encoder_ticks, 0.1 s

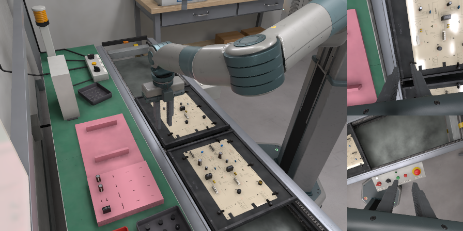R joints 93 52 -81 120 -82 99 -112, 516 -257 286, 0 0 -100, 2 -100 0, 36. L joints 82 51 -104 106 -101 72 -5, 563 301 51, 0 -1 -100, -88 -47 0, 30. Torso joints 751. Base. Camera 491 1034 662, 4 -79 -62, -100 -6 1
3111,2635,1130,3408,1111,3176,769,36,2983,2632,869,3257,904,2869,1990,30,751,0,0,2048

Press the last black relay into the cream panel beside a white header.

3111,2635,1130,3408,1111,3177,768,36,2996,2679,867,3177,941,2859,1858,30,750,0,0,2048
